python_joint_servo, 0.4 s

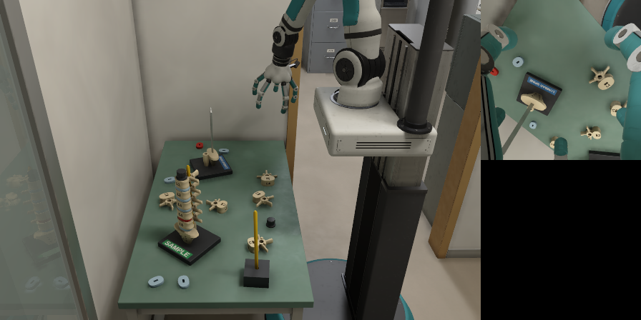R joints 53 7 143 1 19 -134, 284 -294 1027, 12 -15 -98, 18 98 -13, 137, tips 0 -76 147, 73 -24 147, 45 62 147, -45 62 147, -73 -24 147. Torso joints 788. Base. Camera 396 1250 1679, 1 -86 -51, -100 -1 0
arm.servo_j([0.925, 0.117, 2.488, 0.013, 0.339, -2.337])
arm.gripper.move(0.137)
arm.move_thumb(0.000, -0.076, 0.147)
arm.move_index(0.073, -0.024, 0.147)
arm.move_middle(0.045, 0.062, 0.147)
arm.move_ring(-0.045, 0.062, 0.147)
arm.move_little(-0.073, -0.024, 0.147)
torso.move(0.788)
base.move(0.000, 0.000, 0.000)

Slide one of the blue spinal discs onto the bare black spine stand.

arm.servo_j([0.722, -0.012, 2.495, 0.061, 0.226, -1.932])
arm.gripper.move(0.110)
arm.move_thumb(0.000, -0.067, 0.147)
arm.move_index(0.057, -0.018, 0.147)
arm.move_middle(0.034, 0.048, 0.147)
arm.move_ring(-0.034, 0.048, 0.147)
arm.move_little(-0.057, -0.018, 0.147)
